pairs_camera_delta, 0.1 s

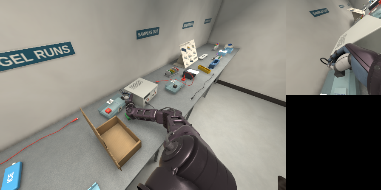R -150 -8 783, -80 -37 47, 60 -53 60, 2, tips 15 31 104, 21 44 105, 6 47 105, -8 35 47, -18 35 43. Base. Head -50 40. Camera 612, 0 -76 -65

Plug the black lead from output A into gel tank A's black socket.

position x=+0 y=+4 z=+3 rotation rx=-0.1 ry=+0.1 rz=-0.1 grip=-2 thumb thumb_x=+3 thumb_y=+35 thumb_z=-20 index index_x=-6 index_y=-18 index_z=-9 middle middle_x=-2 middle_y=-17 middle_z=-10 ring ring_x=-1 ring_y=+1 ring_z=-1 little little_x=+0 little_y=+0 little_z=+0
